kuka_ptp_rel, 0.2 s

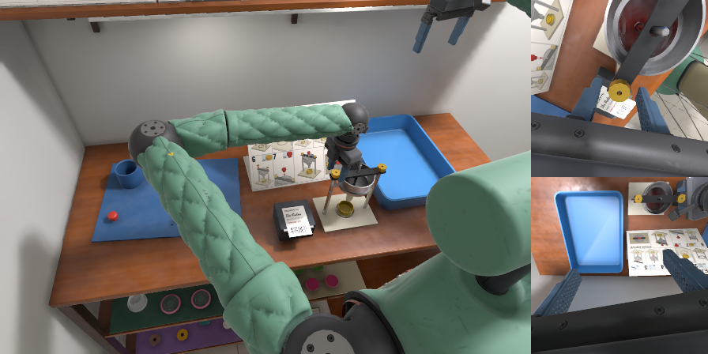R joints 129 65 -93 113 -61 113 -127, 584 -378 599, 0 0 -100, 0 100 0, 110. L joints 94 16 -93 117 92 -86 -166, 554 -140 236, 0 0 -100, -100 -7 0, 46. Torso joints 712. Base. Camera 16 380 1004, 59 -30 -75, -41 -91 4

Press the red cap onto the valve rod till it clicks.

L: PTP_REL {A1 0.90, A2 0.55, A3 1.17, A4 0.43, A5 1.44, A6 -0.91, A7 0.37}
L: GRIP(64.5)
